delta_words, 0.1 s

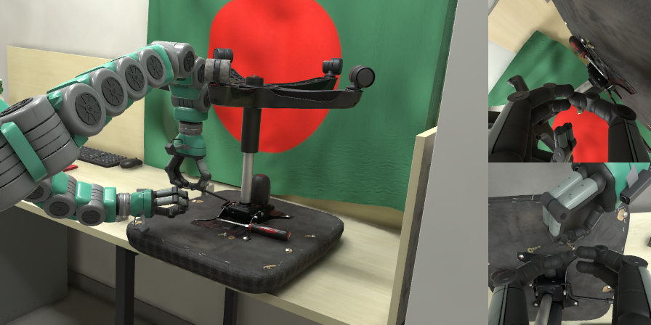R -116 411 1303, 0 100 0, -84 0 55, 17, tips 0 -18 129, 12 16 130, -12 16 130. L -109 445 1279, 98 0 22, -14 74 66, 0, tips 0 8 129, 12 -3 129, -12 -5 130. Camera 591, 2 25 97, 100 -7 0

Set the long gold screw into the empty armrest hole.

R up 1 near 1 tipaway 0 close 1t500500499i500500500m500500500 L away 1 tipaway 5 tipleft 1t500498499i500500499m500502499
